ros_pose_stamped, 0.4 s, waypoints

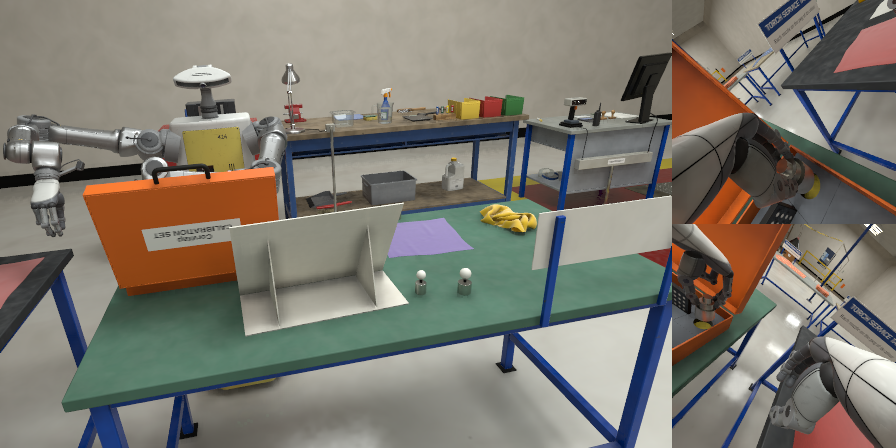R 539 -454 161, 0 0 -100, 100 0 0, 36, tips 14 25 134, 25 76 135, 6 77 135, -11 43 71. L 659 -214 110, 3 -2 -100, -89 45 -3, 23, tips 15 -28 134, 26 -69 136, 6 -67 135, -11 -46 60. Base. Camera 1903 123 630, -91 18 -38, 21 98 -5
right_pose: {position: {x: 0.5393, y: -0.4544, z: 0.1614}, orientation: {x: -0.706, y: -0.708, z: 0.000, w: 0.001}}
right_gripper: {position: 0.0360}
right_thumb: {thumb_x: 0.0143, thumb_y: 0.0245, thumb_z: 0.1340}
right_index: {index_x: 0.0254, index_y: 0.0765, index_z: 0.1350}
right_middle: {middle_x: 0.0064, middle_y: 0.0769, middle_z: 0.1348}
right_ring: {ring_x: -0.0109, ring_y: 0.0434, ring_z: 0.0715}
left_pose: {position: {x: 0.6594, y: -0.2140, z: 0.1096}, orientation: {x: -0.523, y: 0.852, z: -0.017, w: 0.005}}
left_gripper: {position: 0.0233}
left_thumb: {thumb_x: 0.0149, thumb_y: -0.0282, thumb_z: 0.1340}
left_index: {index_x: 0.0261, index_y: -0.0685, index_z: 0.1356}
left_middle: {middle_x: 0.0065, middle_y: -0.0669, middle_z: 0.1351}
left_ring: {ring_x: -0.0111, ring_y: -0.0462, ring_z: 0.0599}
base: {forward: 0.0000, left: 0.0000, turn_left: 0.000}

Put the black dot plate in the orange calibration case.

right_pose: {position: {x: 0.5394, y: -0.4536, z: 0.1612}, orientation: {x: -0.706, y: -0.708, z: 0.000, w: 0.001}}
right_gripper: {position: 0.0359}
right_thumb: {thumb_x: 0.0145, thumb_y: 0.0251, thumb_z: 0.1340}
right_index: {index_x: 0.0254, index_y: 0.0760, index_z: 0.1350}
right_ring: {ring_x: -0.0109, ring_y: 0.0429, ring_z: 0.0711}
left_pose: {position: {x: 0.6597, y: -0.2127, z: 0.0923}, orientation: {x: -0.523, y: 0.852, z: -0.007, w: 0.018}}
left_gripper: {position: 0.0084}
left_thumb: {thumb_x: 0.0129, thumb_y: -0.0481, thumb_z: 0.1280}
left_index: {index_x: 0.0236, index_y: -0.0536, index_z: 0.1305}
left_middle: {middle_x: 0.0062, middle_y: -0.0624, middle_z: 0.1331}
left_ring: {ring_x: -0.0110, ring_y: -0.0454, ring_z: 0.0605}
base: {forward: 0.0001, left: -0.0002, turn_left: 0.000}
